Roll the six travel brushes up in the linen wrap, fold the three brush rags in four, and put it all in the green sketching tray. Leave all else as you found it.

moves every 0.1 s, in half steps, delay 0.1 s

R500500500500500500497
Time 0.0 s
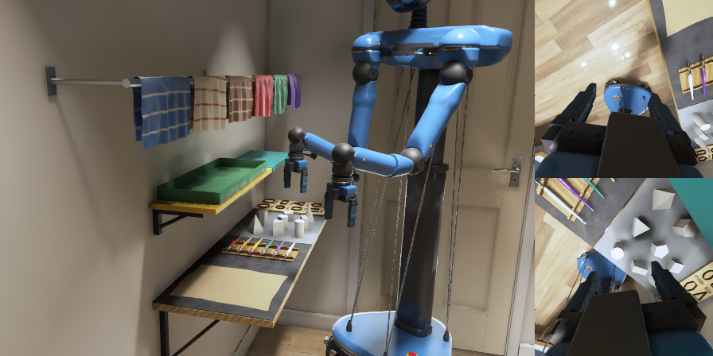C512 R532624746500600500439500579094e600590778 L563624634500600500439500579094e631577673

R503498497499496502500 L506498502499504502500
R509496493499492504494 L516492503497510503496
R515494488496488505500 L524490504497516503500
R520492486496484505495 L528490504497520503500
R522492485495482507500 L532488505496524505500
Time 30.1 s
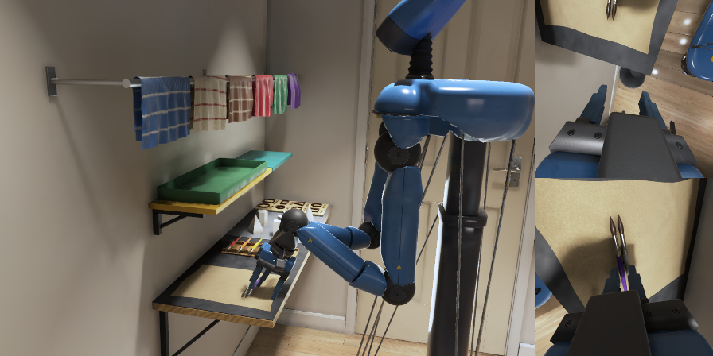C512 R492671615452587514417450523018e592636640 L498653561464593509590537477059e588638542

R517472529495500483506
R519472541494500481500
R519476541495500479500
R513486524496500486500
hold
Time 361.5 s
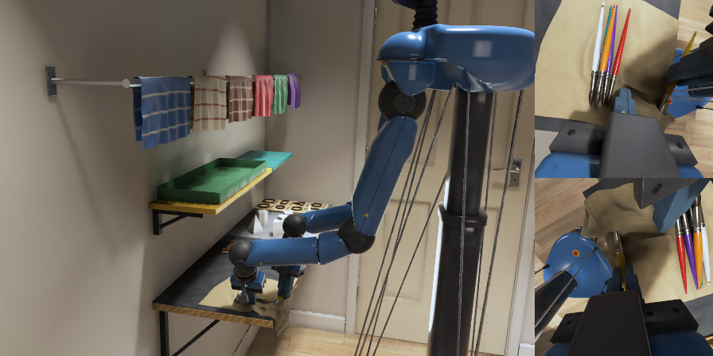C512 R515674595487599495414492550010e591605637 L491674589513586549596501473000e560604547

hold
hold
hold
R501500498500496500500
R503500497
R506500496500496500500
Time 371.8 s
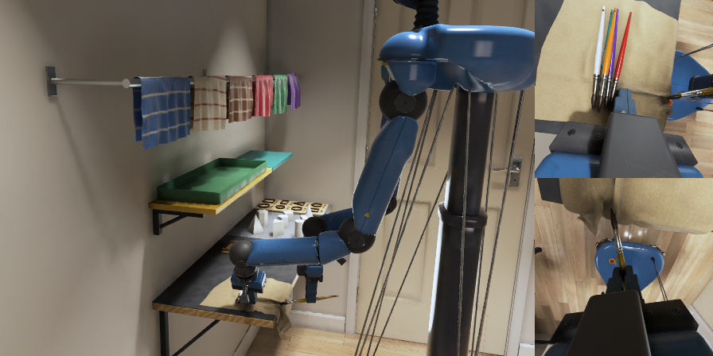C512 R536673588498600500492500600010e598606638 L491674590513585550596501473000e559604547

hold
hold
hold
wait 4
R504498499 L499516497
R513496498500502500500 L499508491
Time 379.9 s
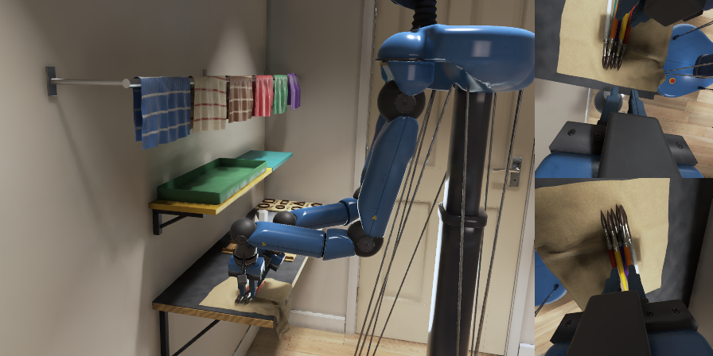C512 R492667607461591512413459528017e586603636 L488660572505594533597504475021e565605545

R502484507 L500500500
R498484518500504500504
R492484529499506497500
R490486539499508497506
R488486545499510497500
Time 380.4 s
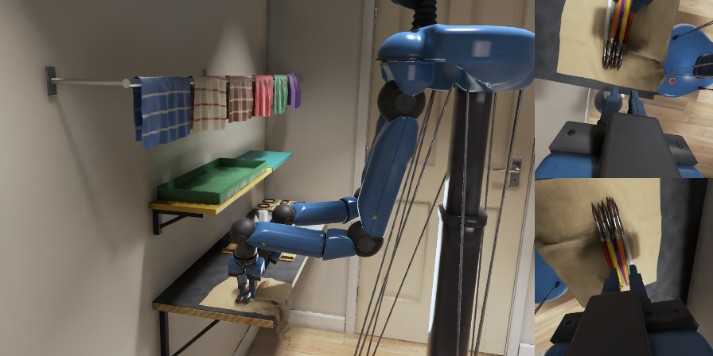C512 R492663612463592513413461530023e586604637 L488660572505594533597504475021e565605545

R490488545499510497500
R491490537501508498500
R492492527501504498500
R495494515
R499498504500502500500
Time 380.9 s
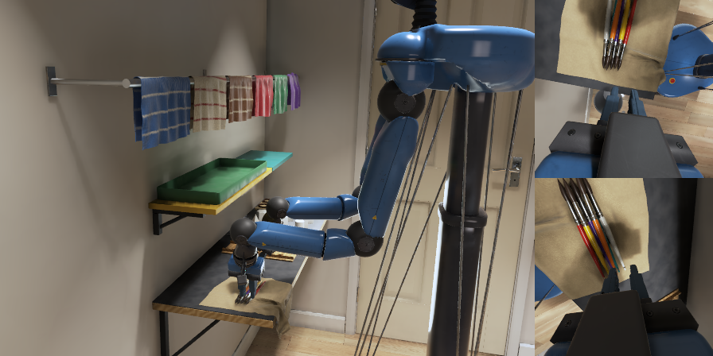C512 R489660622465593514415463536023e585604639 L488660572505594533597504475021e565605545

hold
hold
hold
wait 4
R501504492498496495513 L483498505502492501500
R500508481494494487525 L465498509503484503503
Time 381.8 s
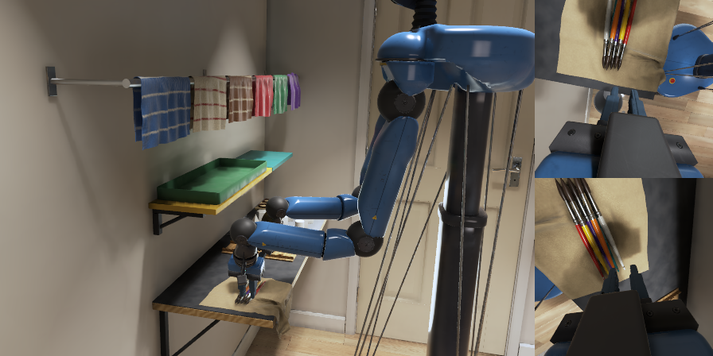C512 R489660622466593514415463537023e585603639 L488660572504594534597504476021e565605545

R499508474492492482500 L454498511503478503500
R499510474492490482537 L447498513504474501505
R499512474492492482500 L444498514504472501500
R500512477493494485519 L445500517506474502500
R499510480494494487500 L448502520506474500500
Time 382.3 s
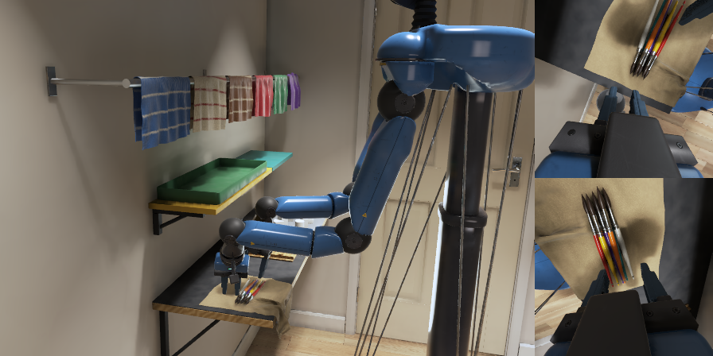C512 R489663615481598505407480532063e577601637 L474660576494593537600507499026e557604546

R499510485496496488503 L451506525509474499500
R498512487497498490500 L451512531511476500500
R498514487497498490503 L451516536511476498500
R498512489496496492500 L454518539511478498500
R497510490498498493503 L459520536511480498503
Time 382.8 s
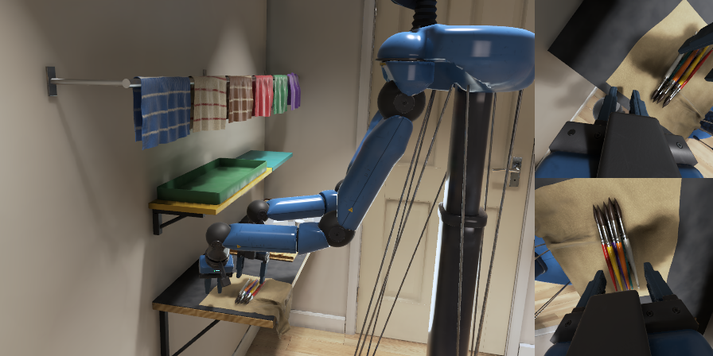C512 R488667611491600501405491529069e570597635 L459663584487589543597504523026e547600548

R498508493498498495500 L468516529510482497500
R498506493497498497500 L476510521507486498500
L487506512
L497502503502498501503
L500498500
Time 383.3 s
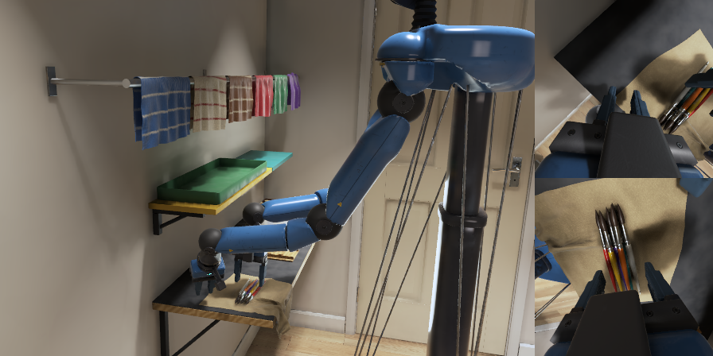C512 R488669609494600499404495528072e566595634 L453667591483587547594500535029e539596550

hold
hold
hold
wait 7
R500506500501500498500 L498508499
R500512500502500494500 L497518501
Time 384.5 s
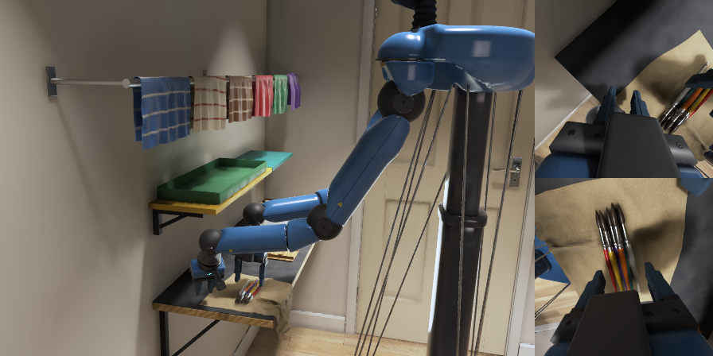C512 R488669609494600499404495528072e566595634 L453667590483586547594500535029e539596550

R500512500 L495520502498500499500
R500512500499500496500 L495520502
R502514501499500496500 L498516499
R500512500 L500510500
R500510500501500498500 L500508500
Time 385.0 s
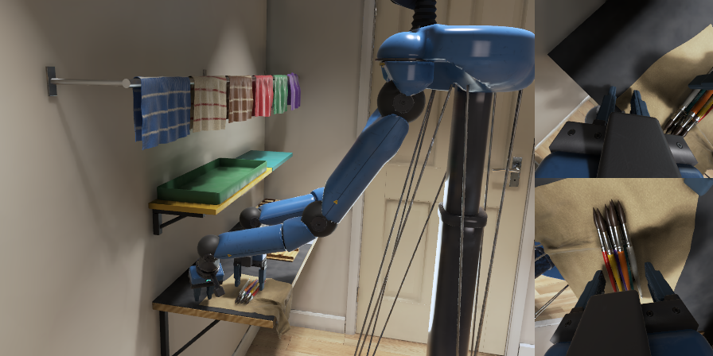C512 R488673609499600500404499528072e562593633 L452672591483587547594500535029e536594551

R500508500 L500508500
R500506500 L500506500
R500504500 L500504500
R500502500501502498500
hold
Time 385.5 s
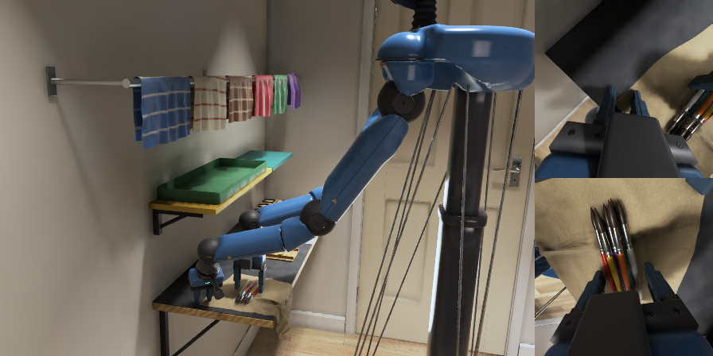C512 R488675610500600501404500528072e561592632 L451674591483587547594500535029e535594551

R501500498500500500500
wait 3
L500502500
hold
L502500501500500500494
L504500501
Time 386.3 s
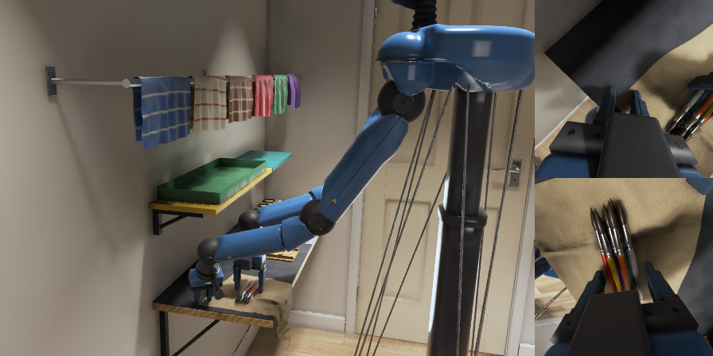C512 R488675609500600501404500529072e560591632 L451674591483587547594500535029e535594551

L504500501499500502490
L506500502
L506500502500500500488
L506500502
L503500503500500500496
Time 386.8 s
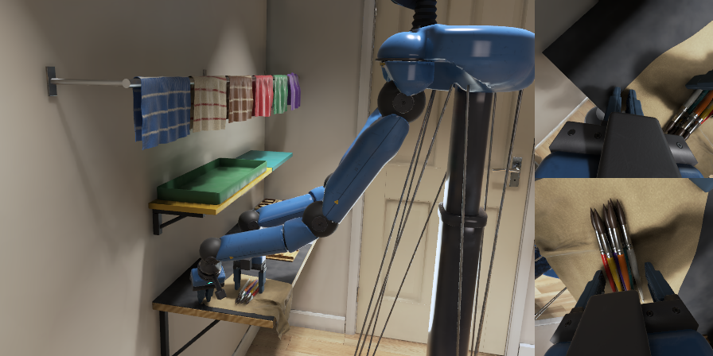C512 R488675609500600501404500529072e560591632 L453674591482587546594500535014e536595551

L503500503
L506500502500502500497
L506502502
L506502502500500500495
L506502502
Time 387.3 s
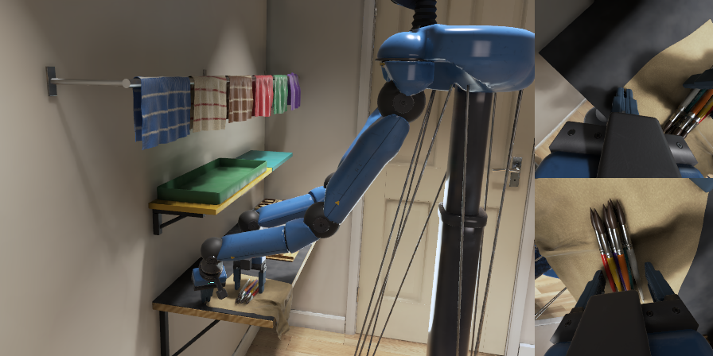C512 R488675609500600501404500529072e560591632 L454674592483587547594500534003e537595551

L506502502
hold
hold
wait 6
R500498500500500500497
hold
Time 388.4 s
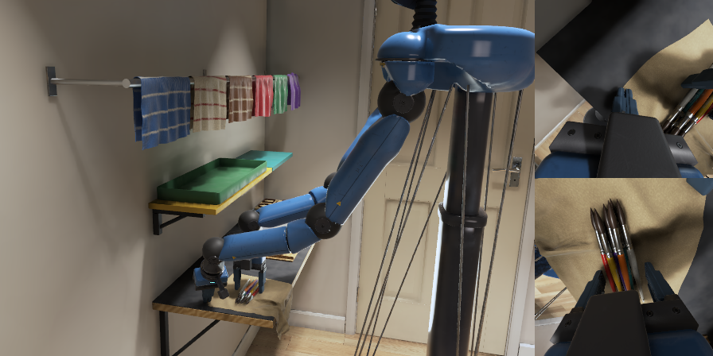C512 R488675609500600501404500529072e560591632 L455674592483587547594500534002e539596551

hold
hold
R500500500500500500497
R500500500500500500497
R500500500500500500497
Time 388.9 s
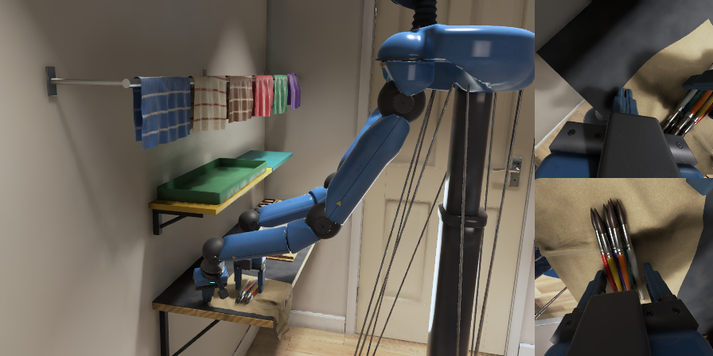C512 R488675609500600501404500529066e560592632 L455674592483587547594500534002e539596551

R500500500500500500497
R500500500500500500497
R500500500500500500497
R500500500500500500497
R500498500500500500497
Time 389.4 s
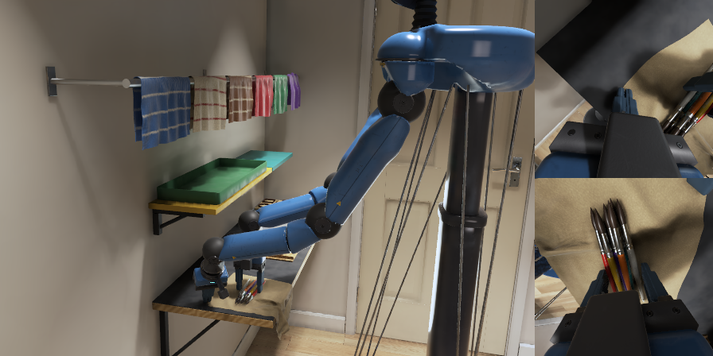C512 R488675609500600501404500529059e560591632 L455674592483587547594500534002e539596551

R499498502500500500497
R499500502500500500497
R500500500500500500497
R500500500500500500497
R500500500500500500497
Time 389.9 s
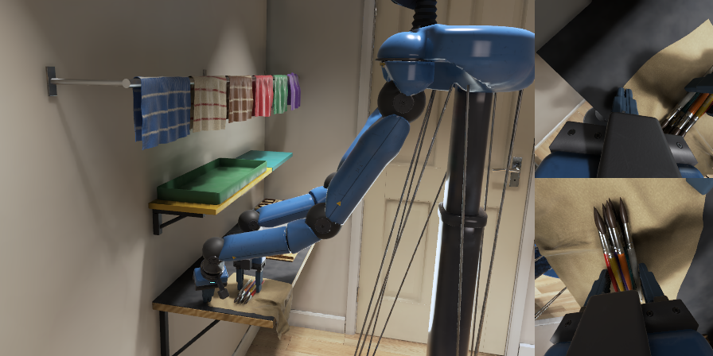C512 R488675609500600501404500529051e560591632 L455674592483587547594500534002e539596551

R500500500500500500497
R500500500500500500497
R500500500500500500497
R500500500500500500497
R500498500500500500497
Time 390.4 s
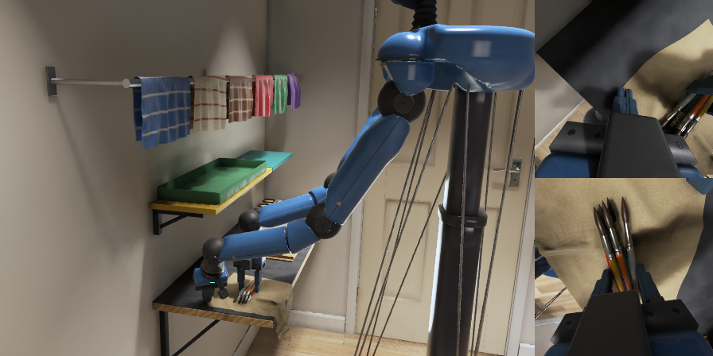C512 R488675610500600501404500529044e560591632 L455674592483587547594500534002e539596551

hold
hold
hold
hold
R501500498498502499500
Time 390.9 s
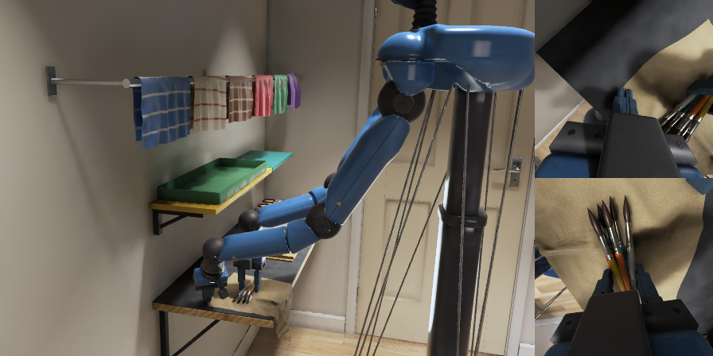C512 R488675610500600501404500529043e560592632 L455674592483587547594500534002e539596551

R503498497497506501500
R503498497499508502500
R504500499500510500500
R504500499500510500500
R503500499500508500500
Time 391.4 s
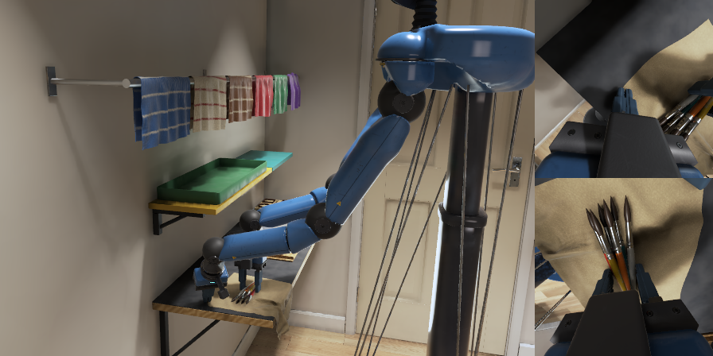C512 R489675609500600500406500535043e561592632 L455674592483587547594500534002e539596551

R503500499500506500500
R503500499500506500500
hold
R502502501500502500500
hold
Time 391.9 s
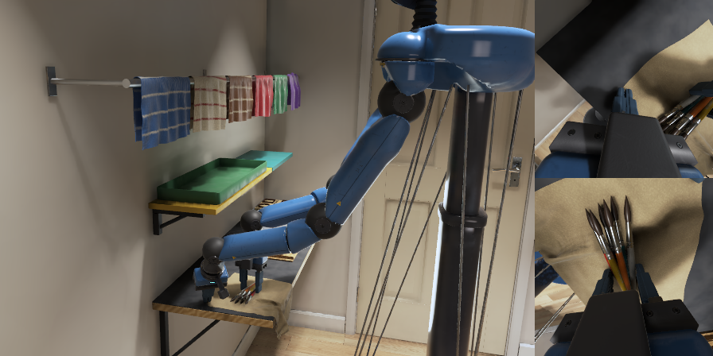C512 R489675609500600500408500540043e562593632 L455674592483587547594500534002e539596551

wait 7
R500500500500500500511
hold
hold
hold
hold
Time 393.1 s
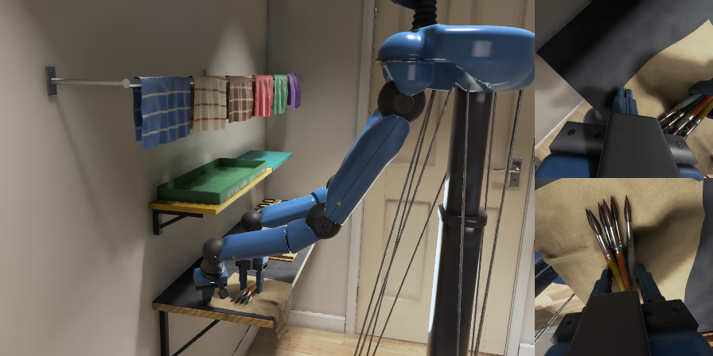C512 R489675609500600500409500540053e562593632 L455674592483587547594500534002e539596551

hold
hold
hold
R500490500
R500480500
R499476502502500501500
